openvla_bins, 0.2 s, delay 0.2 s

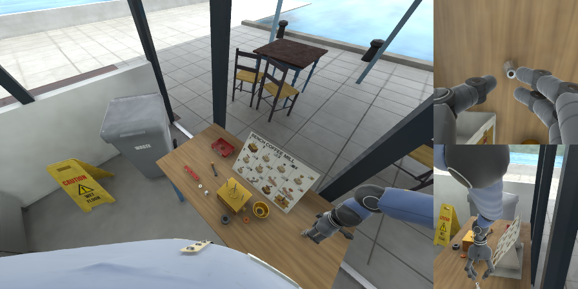R 473 417 761, 0 64 77, -71 54 -45, 24, tips 0 -24 176, 15 23 179, -15 23 178. Camera 946, -1 -64 -77

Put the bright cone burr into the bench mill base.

125 134 134 128 128 128 41 128 128 128 128 128 128 128 128 128
